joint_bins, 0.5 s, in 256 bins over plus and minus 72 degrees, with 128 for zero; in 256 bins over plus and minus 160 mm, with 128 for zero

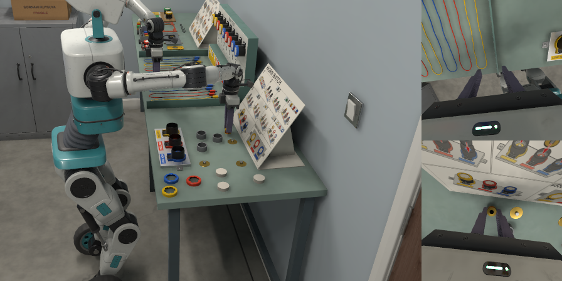R joints 98 18 -112 66 105 -76 53, 569 -129 25, 0 0 -100, -14 -99 0, 27. L joints 137 47 -126 130 -65 73 -118, 330 194 131, 0 0 -100, -13 -99 0, 60. Torso joints 343. Base. Camera -80 -1683 937, 30 81 -50, 95 -32 5

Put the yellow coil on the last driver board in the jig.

133 129 129 131 130 124 129 0 128 128 128 128 128 128 128 120 129 128 128 128
